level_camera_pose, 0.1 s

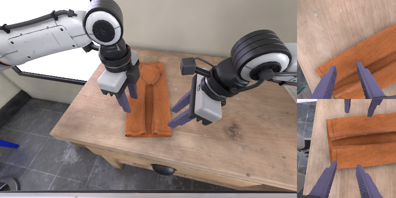R 83 355 205, -35 93 12, 28 -2 96, 46. L -62 348 258, 6 100 6, 33 -7 94, 48. Base. Head 0 52. Camera 590, 0 79 62, 100 0 0
R521589301465593512528498596046 L484587315506600506533493594048 B500500500 E500500

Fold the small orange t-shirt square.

R517591301464593509517498598046 L485589308510599504521494597045
